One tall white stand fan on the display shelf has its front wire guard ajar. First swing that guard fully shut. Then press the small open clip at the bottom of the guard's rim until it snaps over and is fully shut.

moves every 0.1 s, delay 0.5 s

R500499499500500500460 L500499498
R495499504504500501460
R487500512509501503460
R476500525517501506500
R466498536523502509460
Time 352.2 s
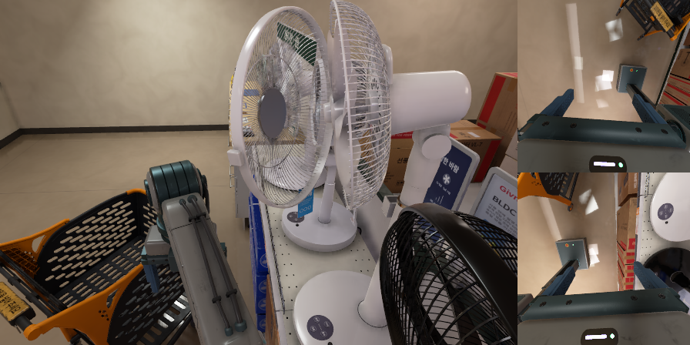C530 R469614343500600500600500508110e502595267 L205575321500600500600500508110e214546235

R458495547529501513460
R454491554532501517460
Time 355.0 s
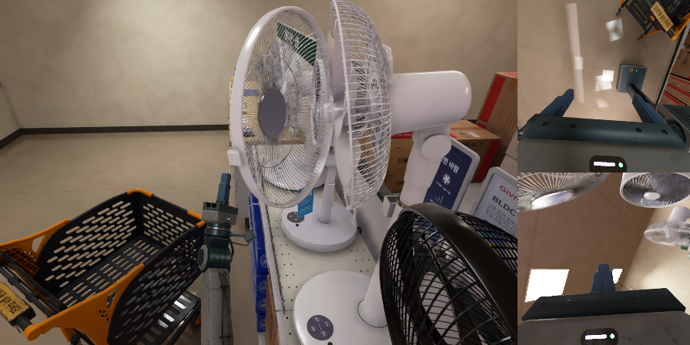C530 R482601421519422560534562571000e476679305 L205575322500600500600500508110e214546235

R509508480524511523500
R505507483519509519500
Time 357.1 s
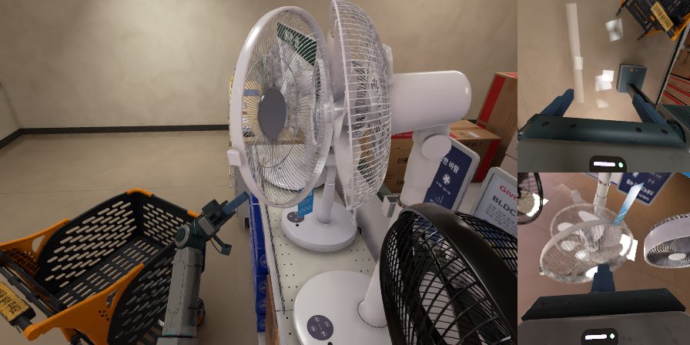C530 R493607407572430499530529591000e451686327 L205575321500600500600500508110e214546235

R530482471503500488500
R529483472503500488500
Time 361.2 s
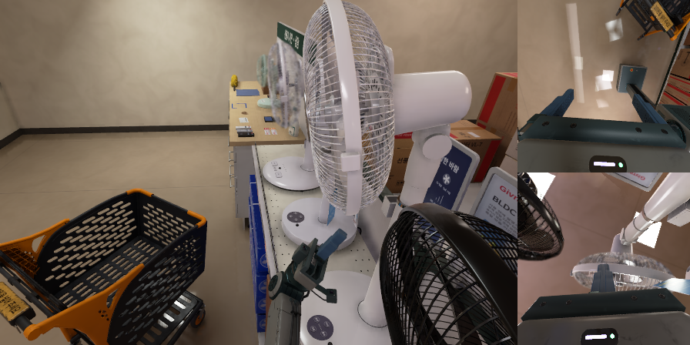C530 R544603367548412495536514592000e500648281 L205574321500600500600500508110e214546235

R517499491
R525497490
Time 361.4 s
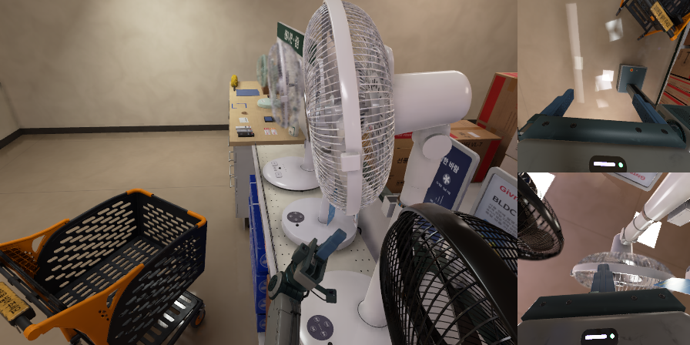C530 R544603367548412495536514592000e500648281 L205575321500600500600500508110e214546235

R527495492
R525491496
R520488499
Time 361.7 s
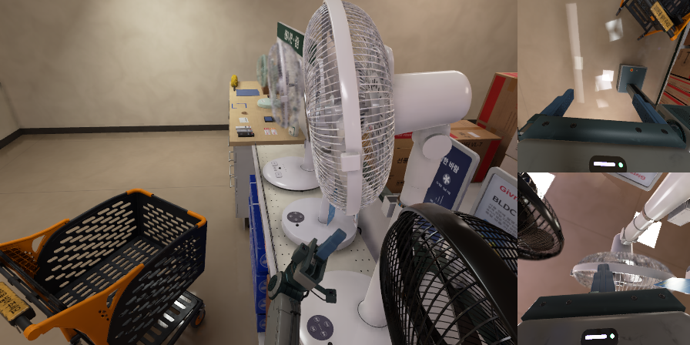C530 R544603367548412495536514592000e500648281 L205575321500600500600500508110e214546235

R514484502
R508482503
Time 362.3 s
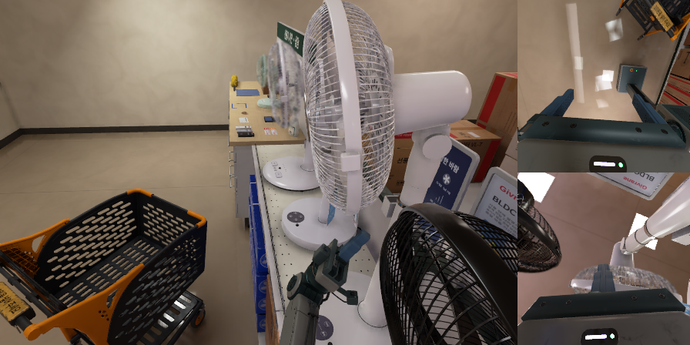C530 R556600365548412495536514592000e500646282 L205574321500600500600500508110e214546235

R480498502
R480498501
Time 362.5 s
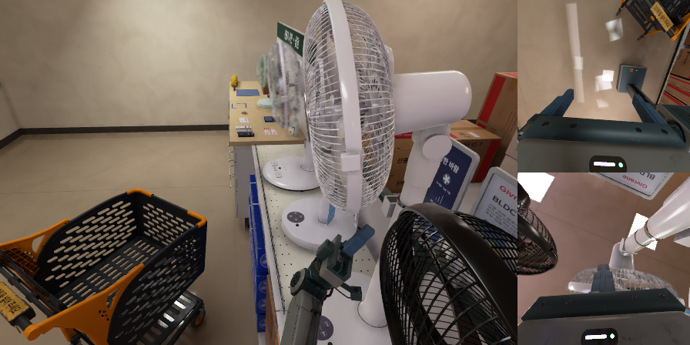C530 R557597366548412495536514592000e500646283 L205575322500600500600500508110e214546235

R482496502
R484495502
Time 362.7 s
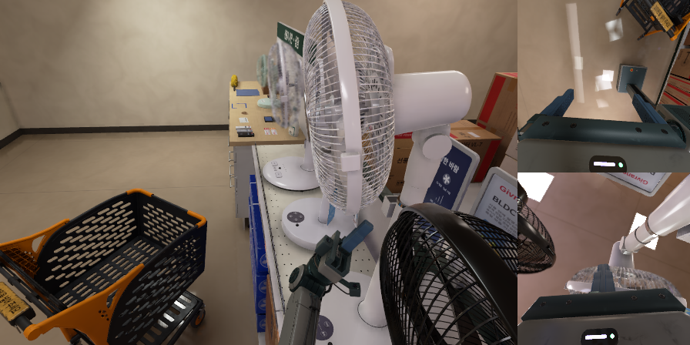C530 R555596367548412495536514592000e500646284 L205574321500600500600500508110e214546235

R488493502
R490492502
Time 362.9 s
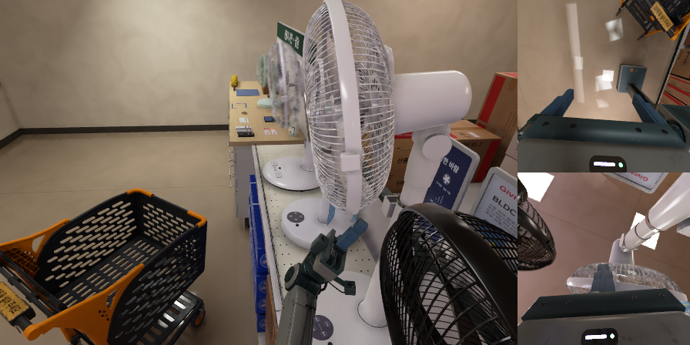C530 R552596367548412495536514592000e500646283 L205574321500600500600500508110e214546235

hold
hold
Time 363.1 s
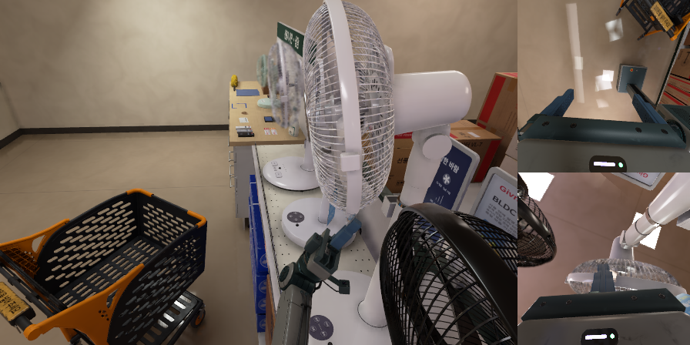C530 R549596368548412495536514592000e500646283 L205574321500600500600500508110e214546235

hold
hold
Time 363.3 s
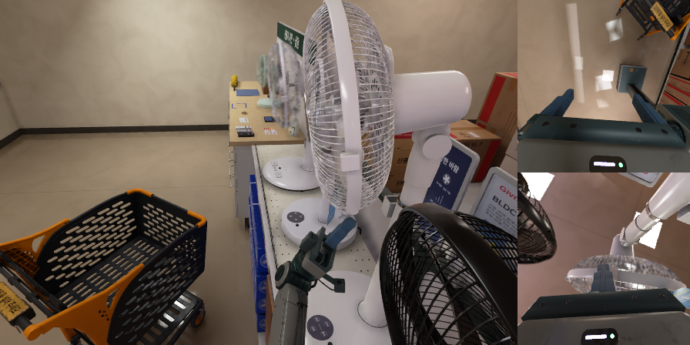C530 R547595369548412495536514592000e500647283 L205574321500600500600500508110e214546235

R495500496
R492507494501500499540
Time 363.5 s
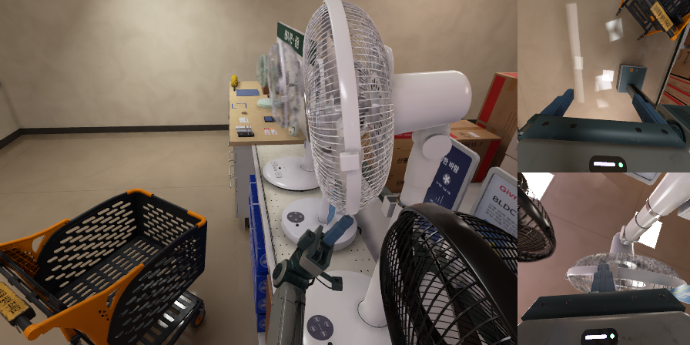C530 R547594369548413495536514592000e499647284 L206574322500600500600500508110e214546235

R486518493501500499540
R480529494500500500540
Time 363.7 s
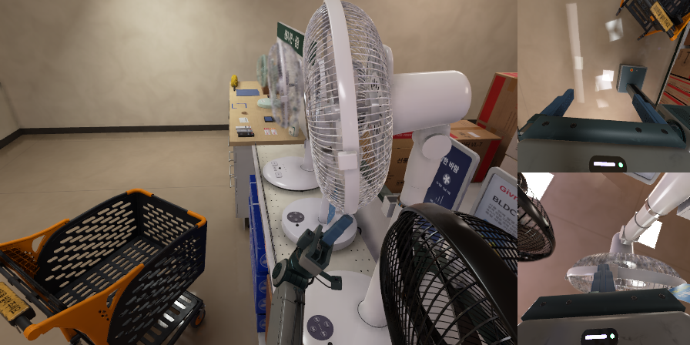C530 R546594369548413495536514592000e499647284 L206574322500600500600500508110e214546235

R472536498500500500540
R467539502500500500540
R464537507500500500540
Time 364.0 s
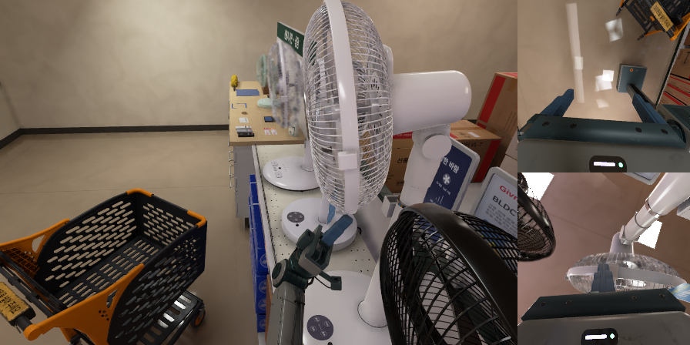C530 R546595369548412495536514592000e500647283 L205574321500600500600500508110e214546235

R463532510500500500540
R468524510500500499531
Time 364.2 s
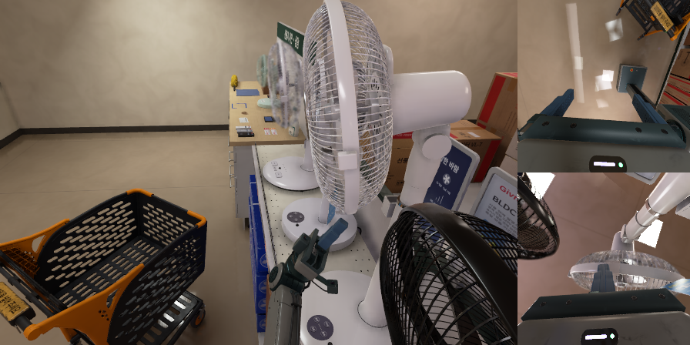C530 R542600368548412495536514592019e499649282 L205575321500600500600500508110e214546235

R475517508
R485509504
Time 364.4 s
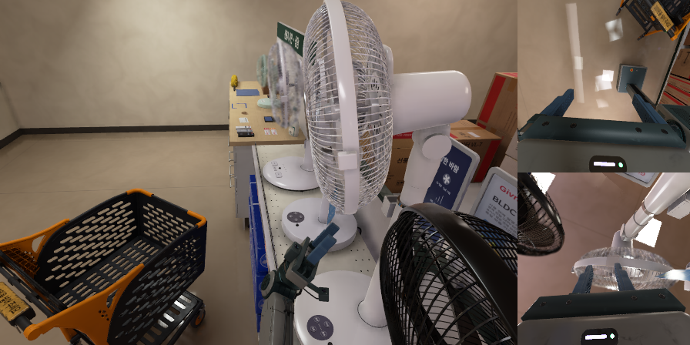C530 R537606369548412495536514592059e498654282 L205574321500600500600500508110e214546235

hold
hold
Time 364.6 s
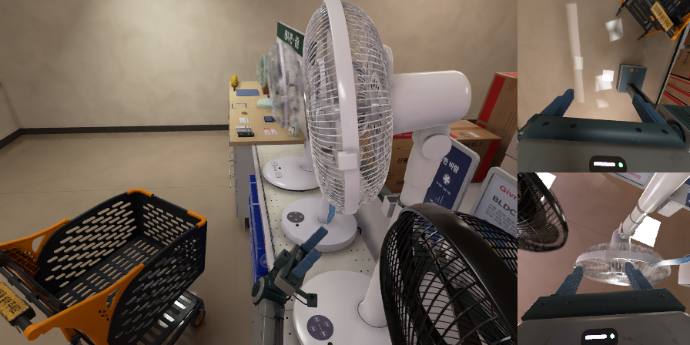C530 R531613370548413495536514592099e494662283 L205574321500600500600500508110e214546235

hold
hold
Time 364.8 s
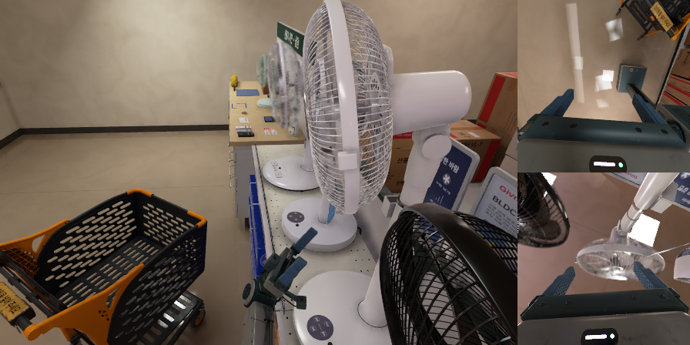C530 R526616372548412495536514592110e491667285 L205575322500600500600500508110e214546235

hold
R499498499
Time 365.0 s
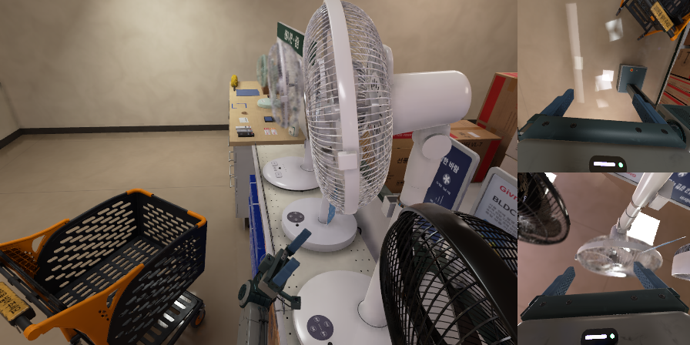C530 R525618373547412495536514592110e490669286 L205575322500600500600500508110e214546235

hold
hold
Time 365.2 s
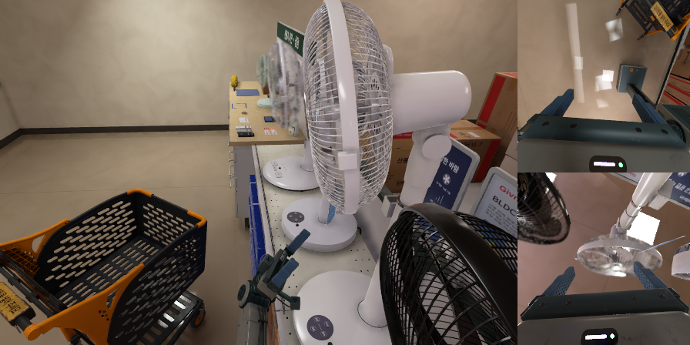C530 R525618373547412495536514592110e490669286 L205574321500600500600500508110e214546235

hold
hold
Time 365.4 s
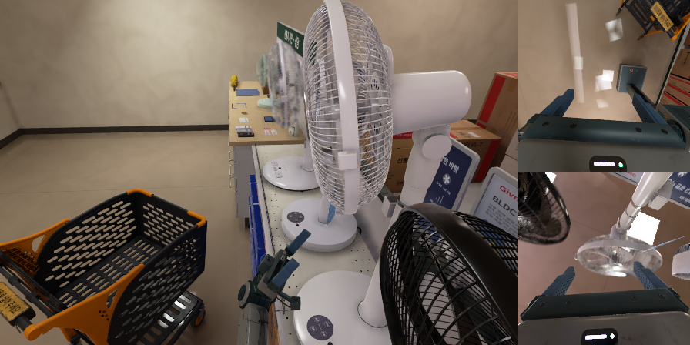C530 R525618373547412495536514592110e490669286 L205574321500600500600500508110e214546235

hold
hold
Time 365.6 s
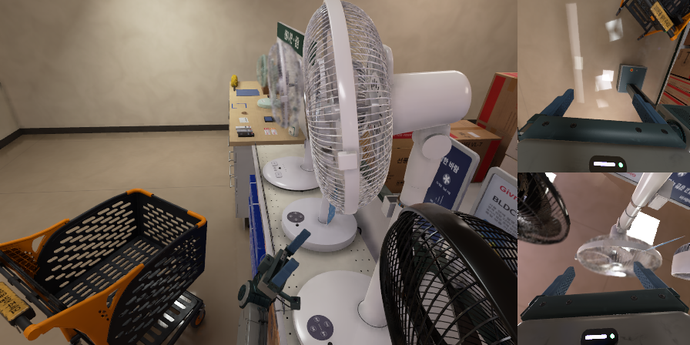C530 R525618373547412495536514592110e490669286 L205575322500600500600500508110e214546235

hold
hold
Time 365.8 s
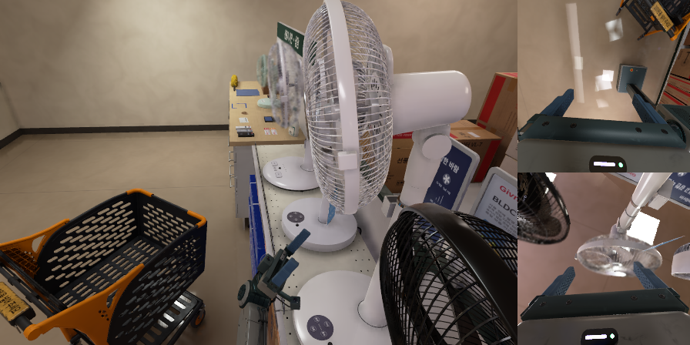C530 R525618373547412495536514592110e490669286 L205575321500600500600500508110e214546235

hold
hold
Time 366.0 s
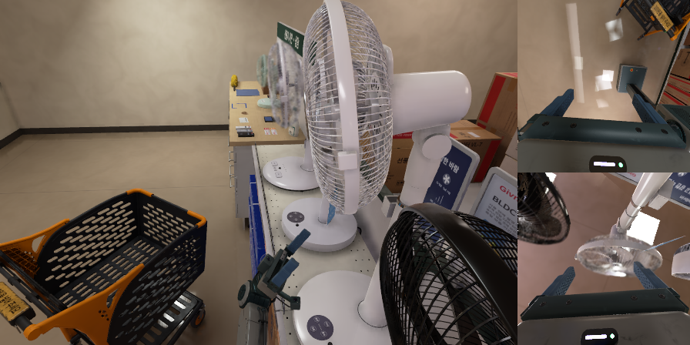C530 R525618373547412495536514592110e490669286 L205574321500600500600500508110e214546235

hold
hold
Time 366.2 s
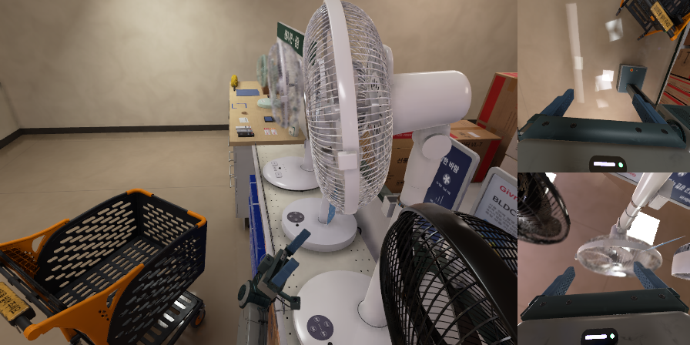C530 R525618373547412495536514592110e490669286 L205575321500600500600500508110e214546235

done
